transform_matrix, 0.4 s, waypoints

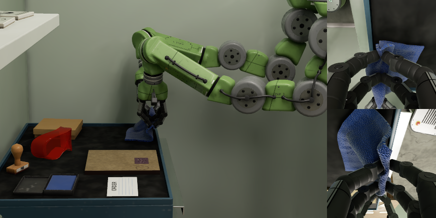R 585 -116 85, -12 47 -87, -97 -22 1, 1, tips 18 -1 147, 18 16 148, -18 9 148, -18 -9 148. L 574 -10 74, 3 -34 -94, 100 9 0, 1, tips 18 7 147, 18 -10 148, -18 -5 147, -18 5 147. Camera 482 1643 518, 3 -97 -24, -100 -4 2
right matrix: 0.190 -0.975 -0.119 0.585 -0.854 -0.224 0.469 -0.116 -0.484 0.013 -0.875 0.085; gripper: 0.001; thumb: 0.018 -0.001 0.147; index: 0.018 0.016 0.148; middle: -0.018 0.009 0.148; ring: -0.018 -0.009 0.148
left matrix: -0.084 0.996 0.028 0.574 0.936 0.089 -0.340 -0.010 -0.341 -0.002 -0.940 0.074; gripper: 0.001; thumb: 0.018 0.007 0.147; index: 0.018 -0.010 0.148; middle: -0.018 -0.005 0.147; ring: -0.018 0.005 0.147

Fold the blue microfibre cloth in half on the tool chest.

right matrix: 0.188 -0.975 -0.122 0.583 -0.826 -0.224 0.517 -0.118 -0.531 0.003 -0.847 0.105; gripper: 0.000; thumb: 0.018 0.025 0.130; index: 0.018 -0.021 0.125; middle: -0.018 -0.031 0.121; ring: -0.018 0.030 0.121
left matrix: -0.083 0.996 0.031 0.569 0.936 0.089 -0.340 -0.010 -0.341 0.000 -0.940 0.076; gripper: 0.000; thumb: 0.018 -0.020 0.131; index: 0.018 0.030 0.122; middle: -0.018 0.031 0.121; ring: -0.018 -0.031 0.121
